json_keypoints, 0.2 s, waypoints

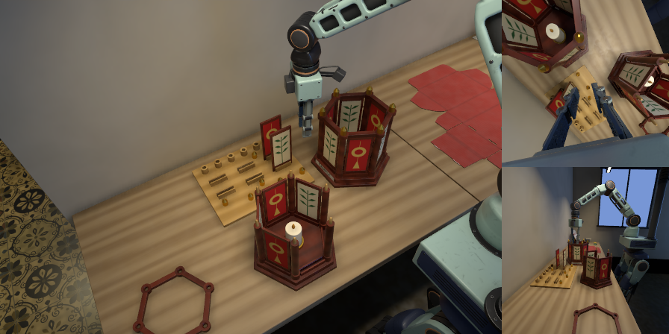R 542 134 254, 0 0 -100, -93 36 0, 32. Base. Camera -110 579 984, 61 -25 -75, -48 -87 -10
{"arm": {"points": [542.1, 133.2, 374.4, 565.9, 124.2, 254.3, 517.4, 143.0, 254.5]}, "base": [0.0, 0.0, 0.000]}

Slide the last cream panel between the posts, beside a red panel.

{"arm": {"points": [577.8, 144.6, 364.4, 603.6, 138.8, 244.5, 552.9, 150.1, 244.3]}, "base": [0.1, 0.3, 0.000]}
